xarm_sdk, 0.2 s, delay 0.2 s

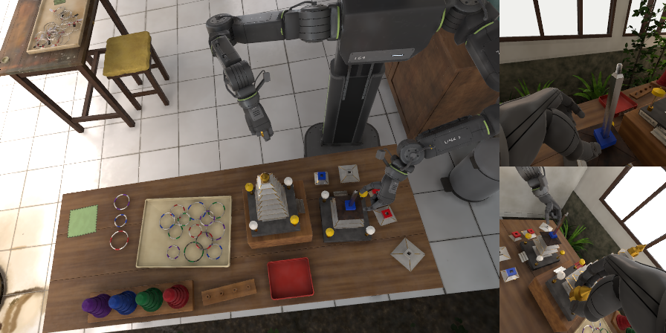R 372 -373 1173, 0 0 -100, 89 45 0, 18, tips 12 24 104, 20 54 105, 6 55 105, -9 36 47, -18 35 43. L 550 -66 1026, 3 -64 -77, -100 -5 0, 28, tips 13 -11 105, 12 -67 106, 5 -36 62, -9 -34 56, -18 -32 50. Base. Camera 896 -281 2073, -41 -14 -90, -3 99 -14
right.set_servo_cartesian([371.8, -373.0, 1173.5, -179.9, -0.2, 116.6])
right.set_gripper_position(189)
right.move_thumb(12.4, 23.9, 104.2)
right.move_index(19.8, 53.7, 104.9)
right.move_middle(5.5, 55.2, 104.8)
right.move_ring(-8.9, 36.0, 46.6)
right.move_little(-18.3, 35.0, 42.7)
left.set_servo_cartesian([550.4, -65.9, 1026.2, -179.9, -40.0, -87.3])
left.set_gripper_position(299)
left.move_thumb(12.9, -11.0, 104.5)
left.move_index(12.3, -67.5, 105.5)
left.move_middle(5.4, -36.3, 62.3)
left.move_ring(-8.6, -33.5, 55.6)
left.move_little(-17.9, -32.3, 49.6)
base.move(0.0, 0.0, 0.0)

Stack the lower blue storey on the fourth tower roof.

right.set_servo_cartesian([371.9, -373.2, 1173.6, -179.9, -0.2, 116.7])
right.set_gripper_position(30)
right.move_thumb(13.5, 36.1, 101.0)
right.move_index(18.8, 48.0, 103.1)
right.move_middle(5.4, 48.9, 102.8)
right.move_ring(-9.1, 36.3, 46.3)
right.move_little(-17.8, 34.5, 43.1)
left.set_servo_cartesian([552.2, -91.9, 994.3, -179.8, -40.0, -87.3])
left.set_gripper_position(221)
left.move_thumb(13.0, -14.4, 104.5)
left.move_index(12.5, -64.0, 105.5)
left.move_middle(4.4, -36.4, 62.3)
left.move_ring(-8.6, -34.5, 55.6)
left.move_little(-17.9, -33.3, 49.6)
base.move(-0.1, 0.0, 0.0)
